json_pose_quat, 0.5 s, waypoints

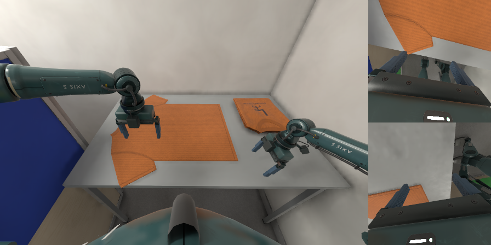R 436 -333 73, -1 29 -96, -100 0 1, 110. L 456 154 219, 0 0 -100, 0 -100 0, 110. Base. Head 0 42. Camera 113 0 590, 74 0 -67, 0 -100 0
{"right": {"position": [0.436, -0.333, 0.073], "rotation": [0.098, -0.701, 0.699, 0.108], "gripper": 0.110}, "left": {"position": [0.456, 0.154, 0.219], "rotation": [0.000, -1.000, 0.000, -0.001], "gripper": 0.110}, "base": [0.000, 0.000, 0.000], "head": [-0.001, 0.734]}

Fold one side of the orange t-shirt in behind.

{"right": {"position": [0.505, -0.241, 0.089], "rotation": [0.011, -0.705, 0.709, 0.020]}, "left": {"position": [0.456, 0.155, 0.219]}}
